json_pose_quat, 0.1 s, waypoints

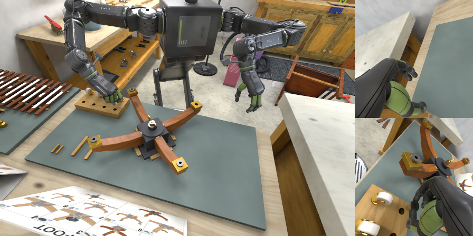R 271 -436 853, 0 0 -100, 57 82 0, 7, tips 16 31 107, 18 63 108, 6 43 68, -9 40 61, -21 40 55. L 501 101 943, 0 0 -100, -97 -26 0, 56, tips 15 -12 125, 24 -82 125, 7 -83 125, -10 -40 66, -21 -39 59. Base. Camera 922 -345 1385, -65 24 -72, 28 96 7
{"right": {"position": [0.271, -0.436, 0.853], "rotation": [0.001, -0.301, -0.954, -0.001], "gripper": 0.007, "thumb": [0.016, 0.031, 0.107], "index": [0.018, 0.063, 0.108], "middle": [0.006, 0.043, 0.068], "ring": [-0.009, 0.040, 0.061], "little": [-0.021, 0.040, 0.055]}, "left": {"position": [0.501, 0.101, 0.943], "rotation": [0.001, -0.793, 0.610, 0.002], "gripper": 0.056, "thumb": [0.015, -0.012, 0.125], "index": [0.024, -0.082, 0.125], "middle": [0.007, -0.083, 0.125], "ring": [-0.010, -0.040, 0.066], "little": [-0.021, -0.039, 0.059]}, "base": [0.000, 0.000, 0.000]}

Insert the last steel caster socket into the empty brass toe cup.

{"right": {"position": [0.272, -0.429, 0.878], "rotation": [0.005, -0.303, -0.953, -0.003], "gripper": 0.000, "thumb": [0.021, 0.062, 0.085], "index": [0.025, 0.033, 0.085], "middle": [0.006, 0.043, 0.067], "ring": [-0.009, 0.040, 0.059], "little": [-0.021, 0.040, 0.054]}, "left": {"index": [0.024, -0.083, 0.125], "ring": [-0.010, -0.041, 0.065], "little": [-0.022, -0.039, 0.059]}}
